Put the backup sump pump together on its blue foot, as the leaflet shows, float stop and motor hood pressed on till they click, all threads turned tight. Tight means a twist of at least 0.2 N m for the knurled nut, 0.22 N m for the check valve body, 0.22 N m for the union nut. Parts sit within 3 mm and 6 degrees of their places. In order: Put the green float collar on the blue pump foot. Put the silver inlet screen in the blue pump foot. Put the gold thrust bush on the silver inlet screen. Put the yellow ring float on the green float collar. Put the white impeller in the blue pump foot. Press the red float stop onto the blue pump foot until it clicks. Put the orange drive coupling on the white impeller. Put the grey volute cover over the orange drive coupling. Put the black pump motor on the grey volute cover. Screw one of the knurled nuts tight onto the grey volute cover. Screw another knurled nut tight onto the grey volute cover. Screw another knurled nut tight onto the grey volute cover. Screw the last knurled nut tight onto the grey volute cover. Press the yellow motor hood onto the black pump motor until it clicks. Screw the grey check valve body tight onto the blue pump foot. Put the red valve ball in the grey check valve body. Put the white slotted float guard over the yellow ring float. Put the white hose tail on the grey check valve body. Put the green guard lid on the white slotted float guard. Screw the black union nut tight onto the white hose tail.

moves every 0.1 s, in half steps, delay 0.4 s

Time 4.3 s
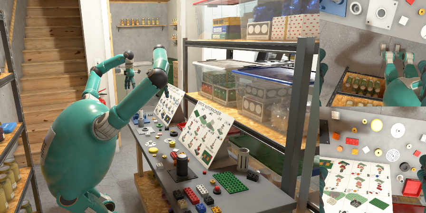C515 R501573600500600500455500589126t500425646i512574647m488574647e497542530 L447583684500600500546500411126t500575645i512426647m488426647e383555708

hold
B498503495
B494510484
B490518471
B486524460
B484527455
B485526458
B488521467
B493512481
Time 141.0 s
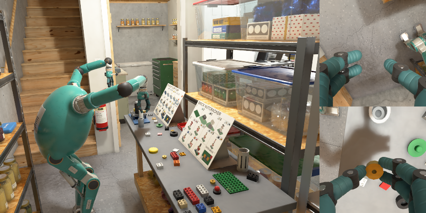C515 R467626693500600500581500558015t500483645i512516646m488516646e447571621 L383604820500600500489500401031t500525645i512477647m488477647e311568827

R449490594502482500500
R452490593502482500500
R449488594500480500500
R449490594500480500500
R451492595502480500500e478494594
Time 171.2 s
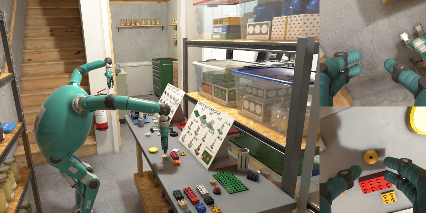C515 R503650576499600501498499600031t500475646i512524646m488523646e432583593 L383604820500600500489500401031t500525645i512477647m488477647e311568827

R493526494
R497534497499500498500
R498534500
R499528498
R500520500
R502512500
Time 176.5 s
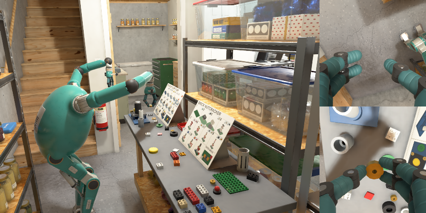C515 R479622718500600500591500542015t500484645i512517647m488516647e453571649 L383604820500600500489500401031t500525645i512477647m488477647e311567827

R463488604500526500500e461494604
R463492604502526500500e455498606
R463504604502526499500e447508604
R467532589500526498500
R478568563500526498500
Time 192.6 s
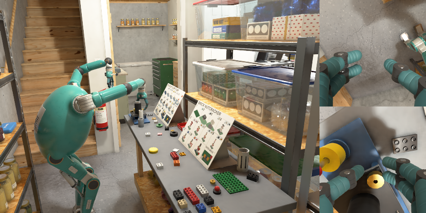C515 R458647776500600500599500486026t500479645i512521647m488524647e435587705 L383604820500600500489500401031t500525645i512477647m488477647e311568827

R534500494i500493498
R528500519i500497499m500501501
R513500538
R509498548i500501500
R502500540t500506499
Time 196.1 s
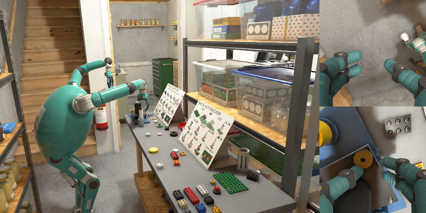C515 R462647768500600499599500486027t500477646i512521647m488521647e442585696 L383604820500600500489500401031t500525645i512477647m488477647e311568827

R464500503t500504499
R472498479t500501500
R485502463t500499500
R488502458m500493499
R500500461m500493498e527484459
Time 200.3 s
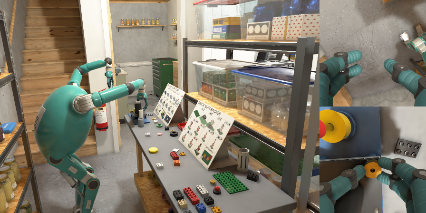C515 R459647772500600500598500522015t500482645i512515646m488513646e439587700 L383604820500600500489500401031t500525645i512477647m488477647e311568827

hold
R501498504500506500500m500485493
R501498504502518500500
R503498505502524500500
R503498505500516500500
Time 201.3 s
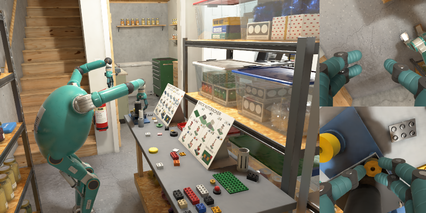C515 R459647771500600499598500479013t500482645i512515646m488509645e439585700 L382604820500600500489500401031t500525645i512477647m488477647e311568827

hold
hold
R503498505500516500500
R503498505500528498500
R505498505500522498500i500480491m500487494
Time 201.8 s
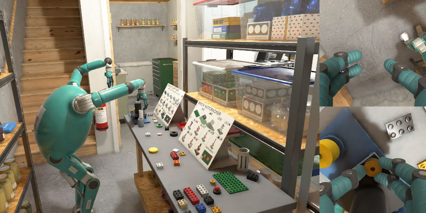C515 R459647771500600499594500467013t500482645i512515646m488509645e439585700 L382604820500600500489500401031t500525645i512477647m488477647e311568827

hold
hold
R502500500500500500500
hold
R501500502
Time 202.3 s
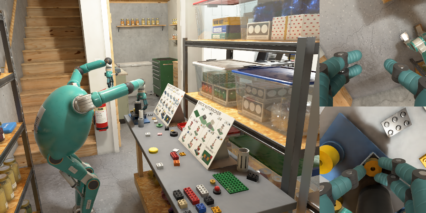C515 R458647771500600499589499455013t500482645i512515646m488509645e439585700 L382604820500600500489500401031t500525645i512477647m488477647e311568827

hold
R500500500500500500500
hold
Ri500478490m500489495
hold
Rt500522489i500479490
Rt500511496i500489496m500495498
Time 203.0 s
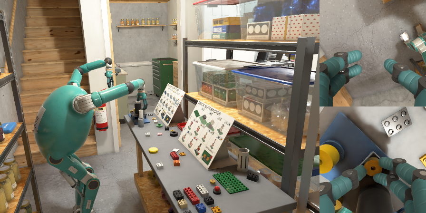C515 R458647771500600499590499456012t500483645i512516646m488508645e439585700 L383604820500600500489500401031t500525645i512477647m488477647e311568827

Rt500499500i500500501m500501500
Rt500498500i500501500m500502500
Rt500498500i500503500m500503500
Rt500497500i500503500m500504500
Rt500494500i500506500m500512501
Rt500493500m500515501
Rt500497500i500503500m500511501
Rm500505500
Rm500501500
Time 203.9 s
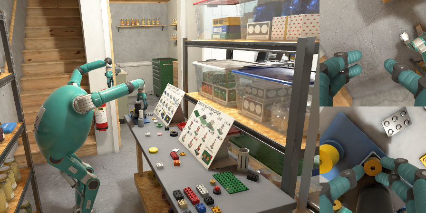C515 R458647771500600499589499455019t500479645i512519647m488511645e439585700 L383604820500600500489500401031t500525645i512477647m488477647e311568827

R501490502502502500500
R505474503
R505448503502492500500
R501424502500480500500
R503408495500470498500
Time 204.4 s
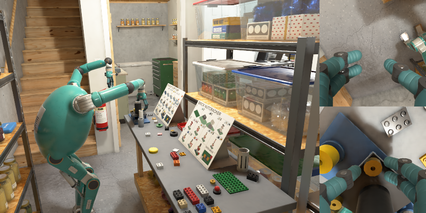C515 R458647771500600499589499455032t500475645i512524647m488524646e439585700 L383604820500600500489500401031t500525645i512477647m488477647e311568827

R506402485500466500500
R516416461500464500500e507454471
R527442433500464500500e530458438
R539470411500464500500
R541490405500464500500
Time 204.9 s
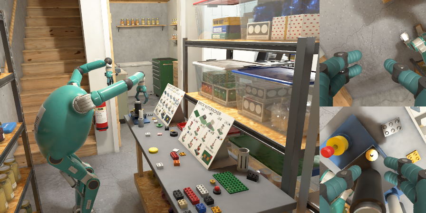C515 R460628771500600500595500470032t500475645i512524647m488524646e437579700 L383604820500600500489500401031t500525645i512477647m488477647e311568827

R541506403500464502500
R542508401500466502500
R542506401500466502500e525504407
R542506401498464500500e517498416
R541506403498464500500
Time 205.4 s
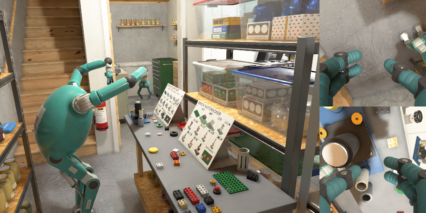C515 R468618750501600501600499504032t500475645i512524647m488524646e445570682 L383604820500600500489500401031t500525645i512477647m488477647e311568827

R541508405500464502500
R541508403500464502500
R543506402500464500500
R543504404500466500500e493504428
R541508403500466500500
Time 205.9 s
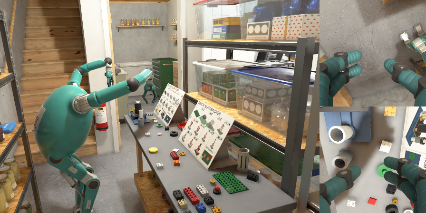C515 R480619724500600500593500537032t500475645i512524647m488524646e453572657 L383604820500600500489500401031t500525645i512477647m488477647e311568827

R539508403500464500500
R537512402500464500500
R535518402500464500500
R531522401500464500500e482506442
R527524402500464500500
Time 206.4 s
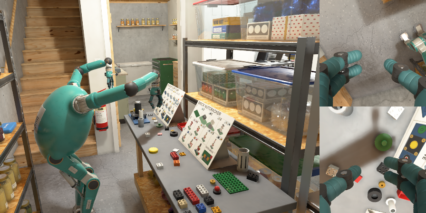C515 R492621697500600500576500565032t500475645i512524647m488524646e452574636 L383604820500600500489500401031t500525645i512477647m488477647e311568827

R525526401500464500500
R525530401498464500500
R527530402499464498500
R525530401500464498500
R525528401500464500500
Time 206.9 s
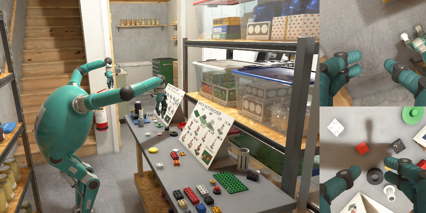C515 R500627670499600500550500587032t500475645i512524647m488524646e448577620 L383604820500600500489500401031t500525645i512477647m488477647e311568827

R525528401500464500500
R525528401500464500500
R525528401498464500500e489504485
R525528401499464498500e495506488
R523526409500468498500e500510494
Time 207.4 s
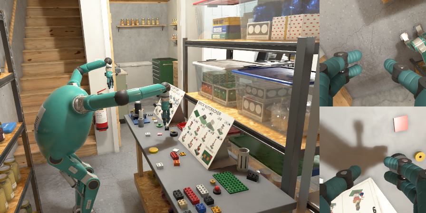C515 R508635643499600500518500598032t500475645i512524647m488524646e443581608 L383604820500600500489500401031t500525645i512477647m488477647e311568827

R520524421500476500500e503508503
R517518440498484500500e505512505
R513512458e505508505
R506508477e500504502
hold
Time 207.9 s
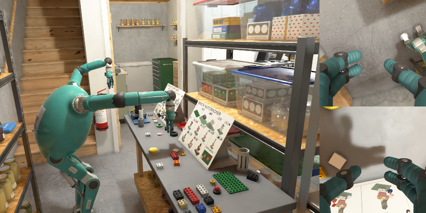C515 R514642616499600500487500599032t500475645i512524647m488524646e441583604 L383604820500600500489500401031t500525645i512477647m488477647e311568827

R500500498
hold
hold
B501499500
B502496499
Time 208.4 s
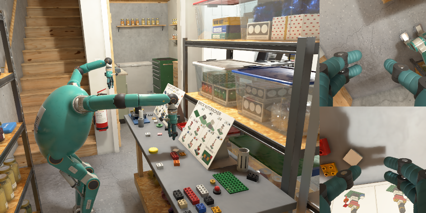C515 R516645608499600499482500598032t500475645i512524647m488524646e442585605 L383604820500600500489500401031t500525645i512477647m488477647e311567827

B503492497
B505488495
B507484494
B509481493
B511477491
B512474490
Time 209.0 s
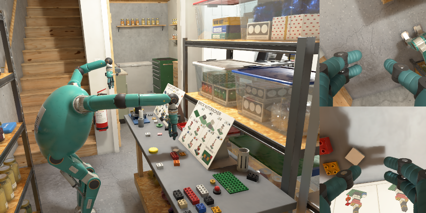C515 R517644607499600499482501598032t500475645i512524647m488524646e443585604 L384604819500600500488500401031t500525645i512477647m488477647e313568826

B513472489
B514469488
B515467487
B516465487
B517463486
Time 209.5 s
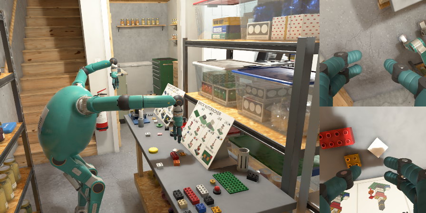C515 R525644594499600499485501599032t500475645i512524647m488524646e451585593 L398604810500600500485500401031t500525645i512477647m488477647e327568819

B517462486
B517462485
B517462485
B517462485
B517463486
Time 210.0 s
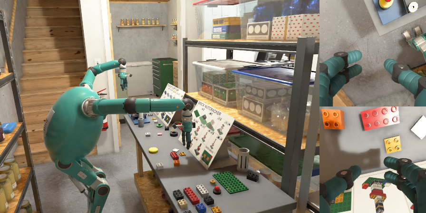C515 R536644572499600499490501600032t500475645i512524647m488524646e462585575 L420604794500600500480500402031t500525645i512477647m488477647e350568807

B517463486
B516465487
B515467488
B514469488
B513471489
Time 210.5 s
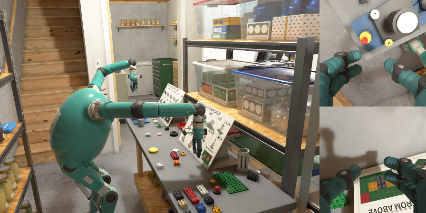C515 R547644547499600499496501600032t500475645i512524647m488524646e473585554 L444604775500600500475500403031t500525645i512477647m488477647e374568792

B512474490
B511478491
B509481493
B507485494
B505488496
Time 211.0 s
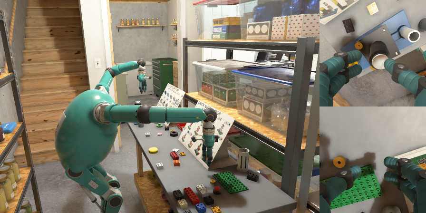C515 R556645525499600499501501600032t500475645i512524647m488524646e482585536 L464604758500600500471500404031t500525645i512477647m488477647e395567778

B504492497
hold
hold
hold
hold
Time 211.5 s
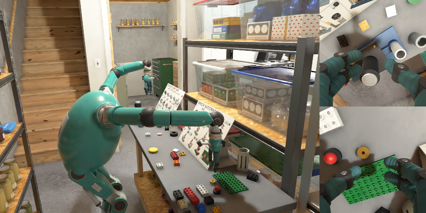C515 R560645513499600500503500600032t500475645i512524647m488524646e487585525 L474604748500600500468500405031t500525645i512477647m488477647e406567770

hold
hold
hold
R500500500500498500500
R499504498500492500500
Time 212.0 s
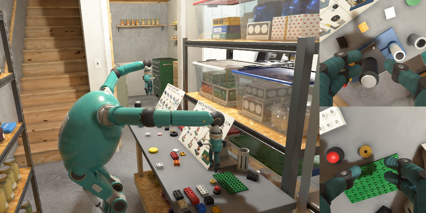C515 R561644512499600499503501600032t500475645i512524647m488524646e488585525 L475604747500600500468500405031t500525645i512477647m488477647e407568769

R499508498500486500500
R497512495500478500500
R497514495500470498500
R497514495500468498500
R498512493500470500500
